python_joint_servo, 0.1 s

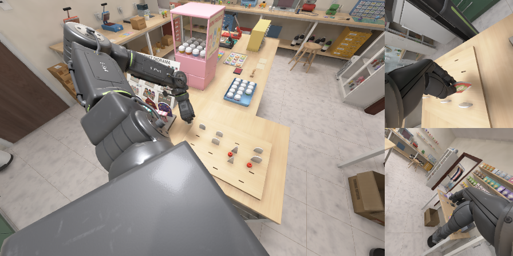R joints 12 103 15 123 78 -57 44, 480 -349 1312, 38 0 -92, 92 0 38, 81, tips 13 -10 103, 18 89 104, 3 90 105, -11 90 102, -24 88 86. L joints 27 104 -61 110 -49 56 42, 306 428 971, 34 0 -94, 44 88 16, 0, tips 13 -29 104, 21 -41 105, 5 -43 105, -8 -34 50, -18 -34 45. Torso joints 813. Base. Head 57 54. Camera 92 62 1474, 32 50 -80, 84 -55 0
right.servo_j([0.207, 1.801, 0.256, 2.146, 1.362, -0.995, 0.764])
right.gripper.move(0.081)
right.move_thumb(0.013, -0.010, 0.103)
right.move_index(0.018, 0.089, 0.104)
right.move_middle(0.003, 0.090, 0.105)
right.move_ring(-0.011, 0.090, 0.102)
right.move_little(-0.024, 0.088, 0.086)
left.servo_j([0.470, 1.820, -1.064, 1.915, -0.857, 0.976, 0.738])
left.gripper.move(0.000)
left.move_thumb(0.013, -0.029, 0.104)
left.move_index(0.021, -0.041, 0.105)
left.move_middle(0.005, -0.043, 0.105)
left.move_ring(-0.008, -0.034, 0.050)
left.move_little(-0.018, -0.034, 0.045)
torso.move(0.813)
base.move(0.000, 0.000, 0.000)
head.move(0.994, 0.935)

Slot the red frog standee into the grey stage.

right.servo_j([0.205, 1.803, 0.257, 2.145, 1.363, -0.994, 0.763])
left.servo_j([0.513, 1.959, -1.237, 1.952, -0.635, 0.774, 0.779])
left.move_thumb(0.014, -0.036, 0.103)
left.move_index(0.020, -0.038, 0.104)
left.move_middle(0.005, -0.040, 0.103)
left.move_ring(-0.008, -0.035, 0.050)
left.move_little(-0.017, -0.034, 0.046)
head.move(0.991, 0.935)
